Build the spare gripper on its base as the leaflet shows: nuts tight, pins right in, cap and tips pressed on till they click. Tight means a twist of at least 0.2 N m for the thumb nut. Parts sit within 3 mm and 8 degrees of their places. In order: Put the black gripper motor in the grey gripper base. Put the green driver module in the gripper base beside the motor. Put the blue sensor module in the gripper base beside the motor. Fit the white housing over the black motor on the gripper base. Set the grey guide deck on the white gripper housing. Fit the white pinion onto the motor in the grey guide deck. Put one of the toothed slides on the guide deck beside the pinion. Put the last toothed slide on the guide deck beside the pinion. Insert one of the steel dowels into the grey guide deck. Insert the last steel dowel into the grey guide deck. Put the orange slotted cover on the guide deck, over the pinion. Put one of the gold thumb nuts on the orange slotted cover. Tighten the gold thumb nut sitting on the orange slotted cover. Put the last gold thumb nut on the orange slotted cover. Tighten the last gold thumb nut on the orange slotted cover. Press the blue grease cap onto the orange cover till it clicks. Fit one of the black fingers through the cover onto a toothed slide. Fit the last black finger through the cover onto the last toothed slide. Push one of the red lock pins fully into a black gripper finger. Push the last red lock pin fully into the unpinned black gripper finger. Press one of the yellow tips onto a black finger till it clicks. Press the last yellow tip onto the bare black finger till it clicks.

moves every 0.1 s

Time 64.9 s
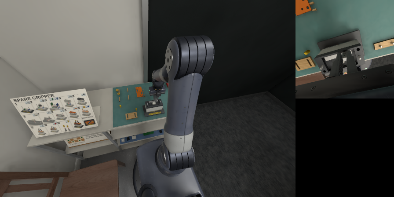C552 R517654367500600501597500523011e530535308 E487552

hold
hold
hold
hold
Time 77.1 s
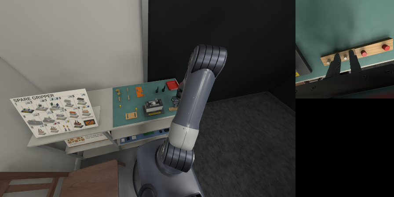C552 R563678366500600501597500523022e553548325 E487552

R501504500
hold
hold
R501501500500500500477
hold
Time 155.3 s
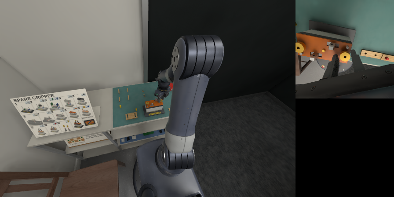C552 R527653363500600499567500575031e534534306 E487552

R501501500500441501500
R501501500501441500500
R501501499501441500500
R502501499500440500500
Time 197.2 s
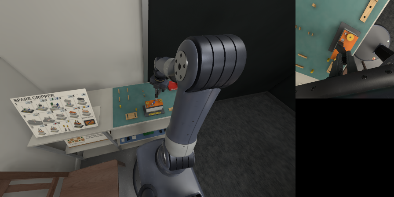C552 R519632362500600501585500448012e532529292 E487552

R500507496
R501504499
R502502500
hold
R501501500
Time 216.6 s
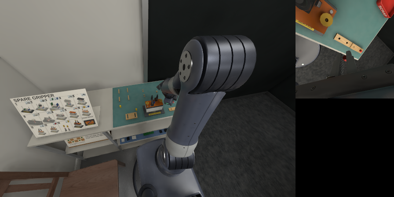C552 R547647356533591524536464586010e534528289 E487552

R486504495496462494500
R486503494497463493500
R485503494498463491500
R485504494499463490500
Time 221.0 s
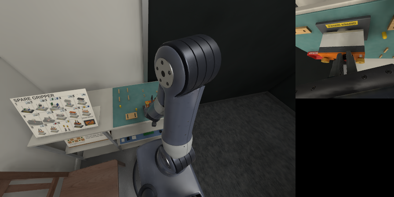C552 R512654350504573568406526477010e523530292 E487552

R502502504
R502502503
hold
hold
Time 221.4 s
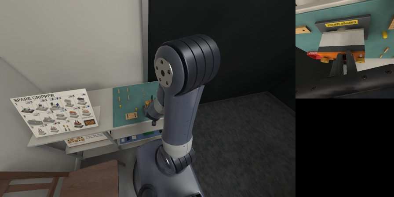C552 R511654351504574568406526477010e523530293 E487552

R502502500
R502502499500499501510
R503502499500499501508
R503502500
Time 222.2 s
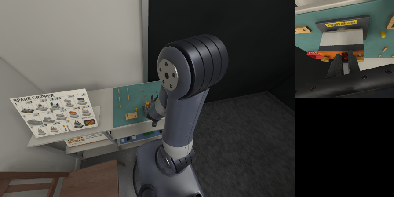C552 R511652349503573568406526476019e524529290 E487552

R508485490500509506500
R515486495499517511500
R523492502499525515500
R527499507499530518500
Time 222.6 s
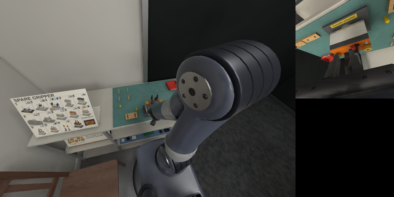C552 R518646348509575565400508505026e531526278 E487552

R527504509500532519500
R526505509501532518500
R525505509502533518500
R523505507503533517500
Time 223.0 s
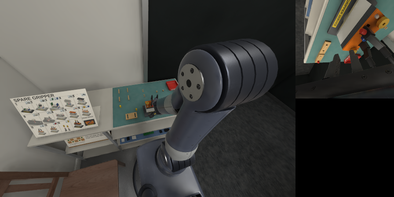C552 R529648351518578559416480551026e532527280 E487552

R522505507504534516500
R522504507504534516500
R521504507505533515500
R520504506507533514500
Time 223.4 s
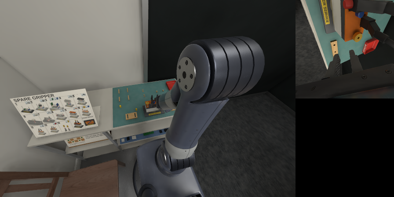C552 R537649354527580553458460582026e532527285 E487552

R520504506508534514500
R520504506508534513500
R520504506509534513500
R519503506510534512500
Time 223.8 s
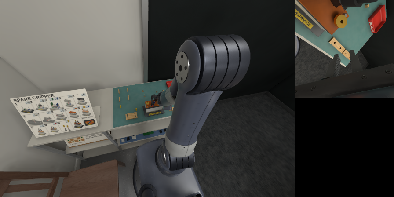C552 R545650357537580547512445583026e532529291 E487552

R519503505511534511500
R519503505512534511500
R519503506513533510500
R519503506514533509500
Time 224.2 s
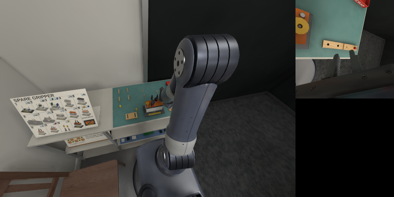C552 R553651359546579541558438554026e533530296 E487552

R519503506515533509500
R520503505516533509500
R520503506516532507500
R520503506517532507500
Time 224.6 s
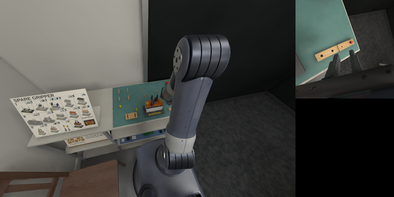C552 R561652362555576534580441503026e534532303 E487552

R520503506518532506500
R521503506519532506500
R521504506520532505500
R521505507521531504500
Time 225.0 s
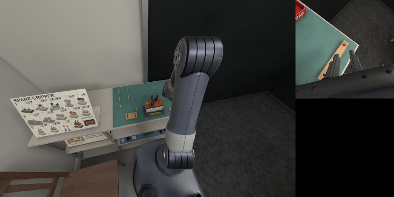C552 R570653365563572528574455449026e536536310 E487552

R522507507522530503500
R523509507523530503500
R522514507523530503500
R520520506523529502500
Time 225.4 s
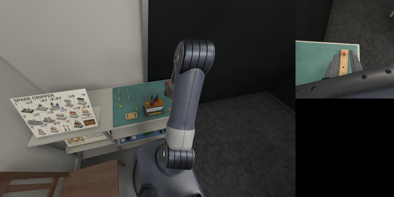C552 R579658368571567521543483411026e538541319 E487552

R514526503520523501500
R508530501515516500500
R504527500508509500500
R501521500
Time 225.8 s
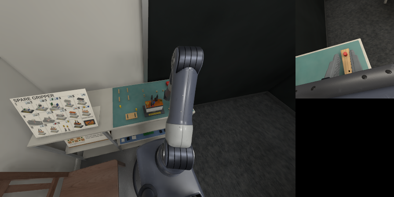C552 R582669368575564518523500403026e540551331 E487552

R501513499
R501506500
hold
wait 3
R501501499
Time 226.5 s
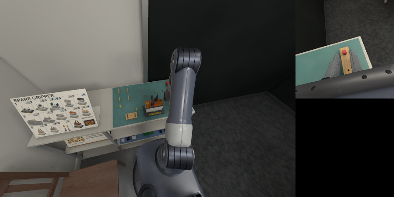C552 R582671369574564518523500403026e540554334 E487552

R501501498
hold
hold
hold
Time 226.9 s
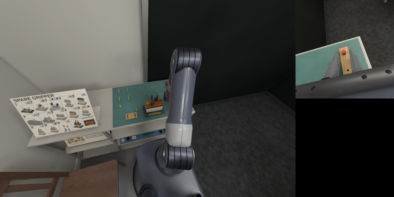C552 R582671368574564518523500403026e540553334 E487552

R506505503501500500500
R511509505
R514511505
R512510503
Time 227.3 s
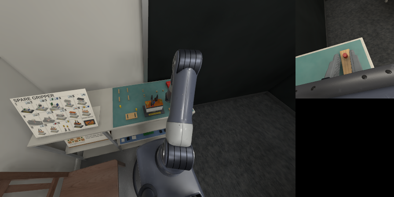C552 R586674370575564518523501403026e542556336 E487552

R509508502
R506506501
hold
hold
hold
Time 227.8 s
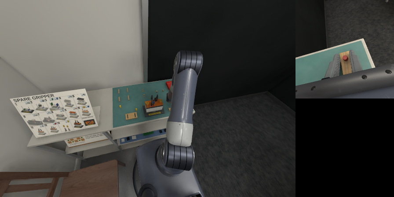C552 R588676371575564518524501403026e544558337 E487552

R501501500500500500474
hold
hold
hold
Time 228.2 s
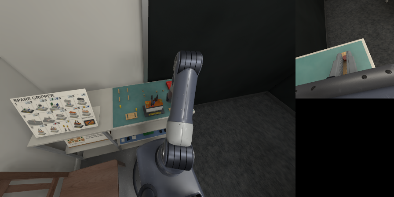C552 R588676371575564518524501403011e544558337 E487552

hold
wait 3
R501491500
R500480500499499500500
R496470501492497501500
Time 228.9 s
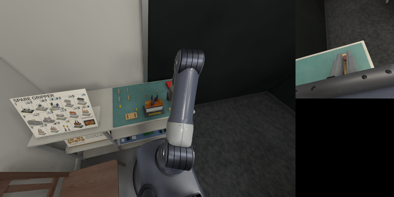C552 R587672371575564519524500403010e544555334 E487552

R490466502485495503500
R480469505480493504500
R470475507477490505500
R461483510472487507500
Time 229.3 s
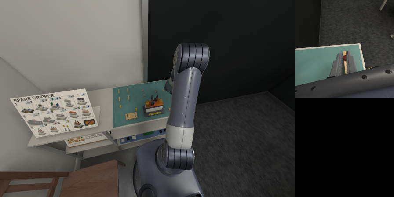C552 R578658373570571507535475410010e539545325 E487552

R455488511467485510500
R450493512464483512500
R449497512464482514500
R449498512464481517500
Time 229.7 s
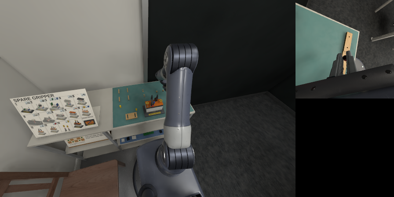C552 R557654377559580484561444443010e531548328 E487552

R449498511465481519500
R447497512466481520500
R445497513468481521500
R446497512472483521500
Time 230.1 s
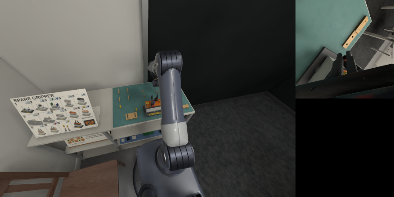C552 R533652382543580458586450494010e524559338 E487552

R451499510477487519500
R461503505483490515500
R473508498489493510500
R488508487494497505500
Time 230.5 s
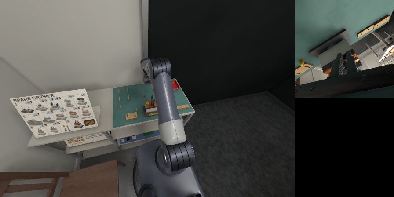C552 R515652384534575444594472519010e517571345 E487552

R499507480496499502500
R504504480
R505502483
R504500489
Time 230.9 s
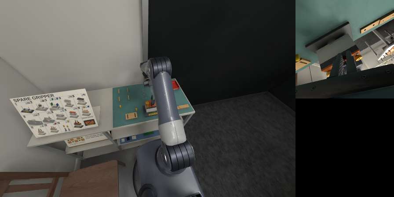C552 R515654377533574442594474521010e517567342 E487552

R503501495
R502501498
hold
hold
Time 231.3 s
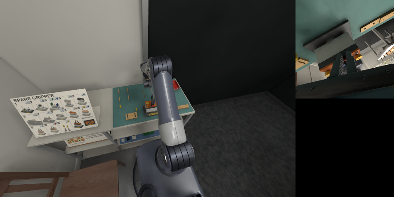C552 R516654375533574441594474521010e517566341 E487552

hold
R502500498501499501500
R502500496
R502500495
R502501495
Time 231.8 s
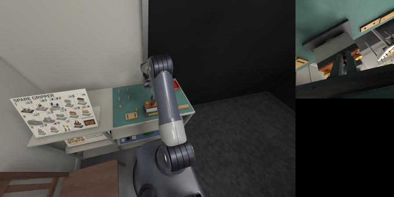C552 R516654374533575442594474522010e518564340 E487552

R502500496
R502500496
R502501496
R502501496
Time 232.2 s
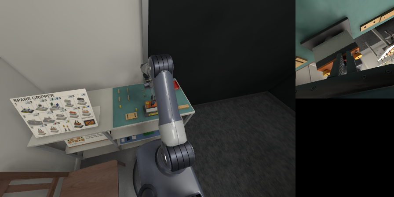C552 R516654373533575442594474521010e518563340 E487552

hold
hold
R501501499
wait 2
R502501498
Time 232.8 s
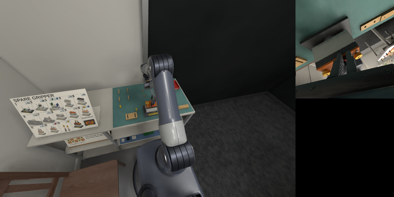C552 R517654372533575442594474521010e518563339 E487552

R502501496
R502500495
R502500495
R503500495
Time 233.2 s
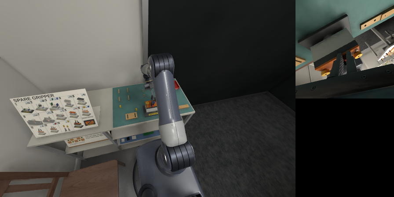C552 R517654370533575442594474522010e518562339 E487552

R503501496
hold
hold
R501501500500499500504
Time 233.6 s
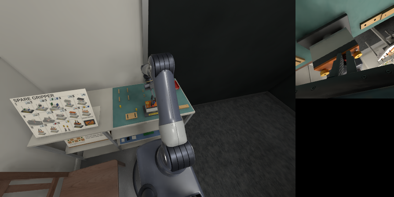C552 R517654370533575442594474522010e518561338 E487552

R501501501500499500510
R501500501500500500508
R501499501
R498493506
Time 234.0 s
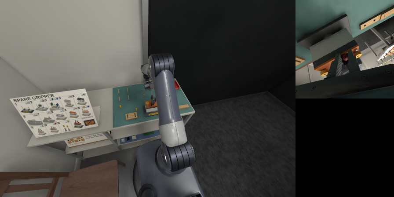C552 R517653370534575442594474522018e518561338 E487552

R494486510501501500510
R488480509505504499500
R482479504509507498500
R471489494515512498500
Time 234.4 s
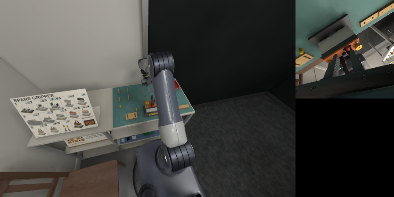C552 R510645373531579448595471512028e517559336 E487552

R462503485520518498500
R456514479525524499500
R455521478528528501500
R457527479527530503500
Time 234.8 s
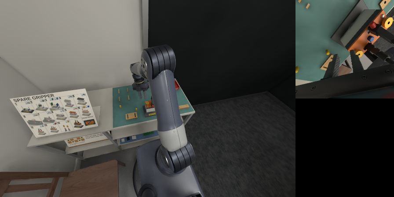C552 R491652365516595472591474466028e513547322 E487552

R462532482524529505500
R471538487521526506500
R480539491517522507500
R489532495511515506500
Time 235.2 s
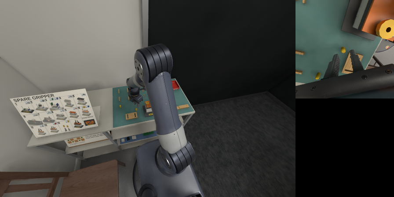C552 R479667359502600496573496432028e509544316 E487552

R496523498506509504500
R500514500503504502500
R501507500
hold
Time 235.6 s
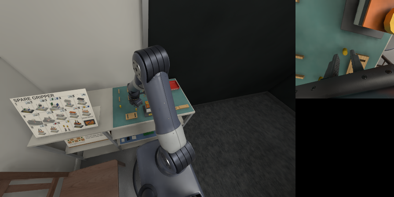C552 R478672359500600500569500428028e507546317 E487552

hold
hold
R502507500
R502514500
R502516500500501500500
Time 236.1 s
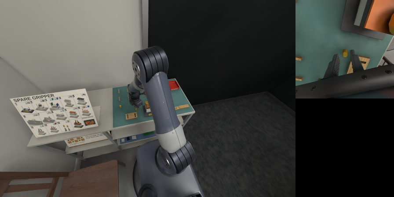C552 R478674360500600500569500428028e506547319 E487552

R501514500
R501510500
R501507500
hold
